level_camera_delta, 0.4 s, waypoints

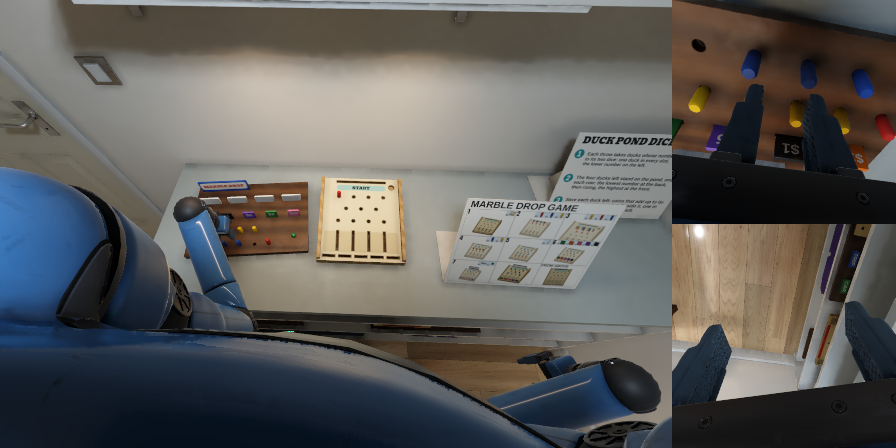R 479 749 -2, 0 100 0, -31 0 95, 94. L -364 799 419, 0 98 21, -100 1 -4, 34. Base. Camera 876, 0 87 50, 100 0 0

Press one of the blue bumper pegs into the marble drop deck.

R500500500 L481505491500500501500 B500500500
